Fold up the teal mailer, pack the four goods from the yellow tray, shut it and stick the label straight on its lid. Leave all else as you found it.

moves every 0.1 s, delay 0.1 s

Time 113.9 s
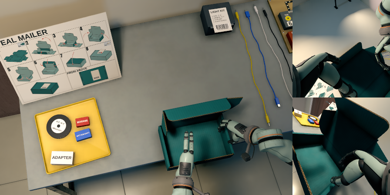C569 R572804330476597491446494584039t513513605i518564605m504565605e657782277 L535779312517571569503569428081t512511603i518411604m503411605e463788237

R526494507494508514500t500499500 L507520494484504497500e501499503
R525495508494508515500 L507521503483504497500
R525495509494508515500 L507520511483505496500
R523495511494507514500 L507519515483505496500
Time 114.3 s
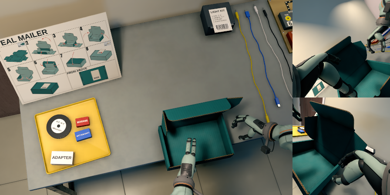C569 R583801333454588486458492590034t513516605i518562605m504563605e666781269 L538789309525584548500549413081t512511603i518411604m503411605e464788238

R521495514494507514500 L507518516483505497500
R518495518494508514500 L506518517484505497500
R513496521494508514500 L506518516484505496500
R504499522494508514500e486511504 L505519515483505496500
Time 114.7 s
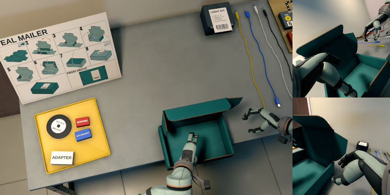C569 R592799340434574485470493595035t513515605i518563605m504563605e669781265 L542798316532592523495526403081t512511603i518411604m503411605e465784246

R496502522494508514500 L504521515484505496500
R491506522494508514500 L505529515490503497500
R488507520495508513500 L505539515496501499500e513505504
R481504514497508508500 L503545513
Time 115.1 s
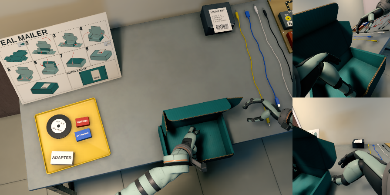C569 R591800351418556487483498599035t513515605i518563605m504563605e662786267 L545809322538593500490504401081t512511603i518411604m503411605e468781253

R475500507499507503500 L502544510
R482498502500504500500 L501532504
L500519500
L500514498
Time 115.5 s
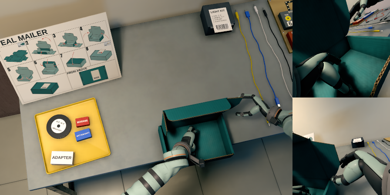C569 R583801355413549493492500600035t513515605i518563605m504563605e655789269 L546827327538593499489503401081t512511603i518411604m503411605e473785252

L500512498
L500511498
hold
hold
